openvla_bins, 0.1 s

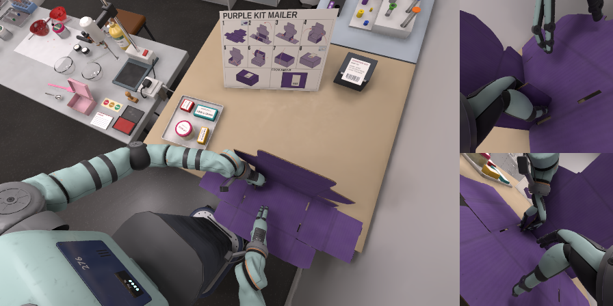R 106 242 730, 20 6 98, 27 -96 1, 81, tips 13 -11 103, 18 89 104, 4 89 105. L 104 119 806, 13 32 94, -96 -18 19, 0, tips 16 -30 104, 18 -41 105, 3 -40 104. Base. Camera 1623, -13 -32 -94

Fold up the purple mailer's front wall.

118 141 128 144 127 113 255 128 128 128 128 128 128 128 128 128 128 128 128 128 128 128 0 128 128 128 128 128 128 128 128 128 128 128 128
